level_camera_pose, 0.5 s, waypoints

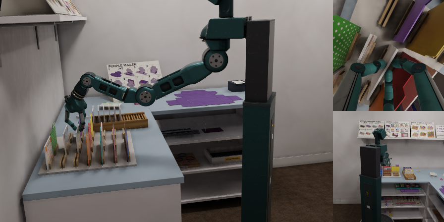R -432 488 1595, -2 98 17, 99 -1 16, 18, tips 0 -16 152, 15 9 152, -15 8 152. Base. Camera 603, -1 26 97, 100 4 0
R392622649498598517599499516018t500500500i500500500m500500500 B500500500

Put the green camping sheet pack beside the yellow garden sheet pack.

R392623649498598517599499516007t500503500i493496500m503498500
